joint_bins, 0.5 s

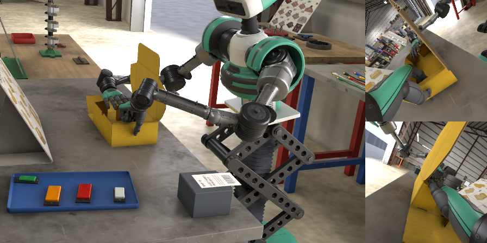R joints 42 32 -25 81 109 -80 -66, 508 -100 9, -15 56 -81, 13 83 55, 27, tips 50 106 74, 27 143 97, 4 153 102, -17 145 97, -40 123 84. L joints 64 45 -47 89 101 -78 -58, 535 142 54, 1 -14 -99, -2 99 -14, 4, tips 15 -37 123, 23 -57 124, 6 -56 123, -10 -41 59, -22 -40 54. Torso joints 180. Base. Camera 1019 1711 688, -36 -87 -34, -93 35 9

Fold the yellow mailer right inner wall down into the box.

130 131 130 137 129 128 139 83 127 128 128 128 128 128 128 128 128 128 128 128 129 128 129 127 129 128 130 128 128 128 0 127 133 132 129 126 129 128 127 130 127 127 126 128 127 126 128 128 128 128
